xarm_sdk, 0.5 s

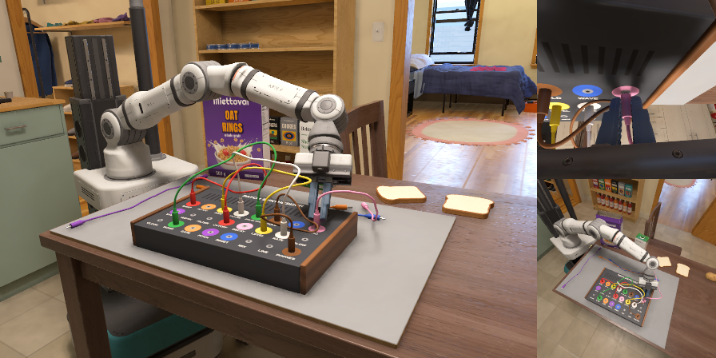R 866 43 84, 39 -56 -73, 82 57 0, 10. Base. Camera 1381 -498 392, -74 61 -30, 64 77 -3
arm.set_servo_cartesian([866.3, 43.2, 84.0, 179.6, 43.1, 124.2])
arm.set_gripper_position(78)
base.move(0.0, 0.0, 0.0)

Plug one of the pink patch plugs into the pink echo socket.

arm.set_servo_cartesian([866.8, 42.2, 75.6, 180.2, 42.1, 124.6])
arm.set_gripper_position(3)
base.move(-0.2, 0.0, 0.0)
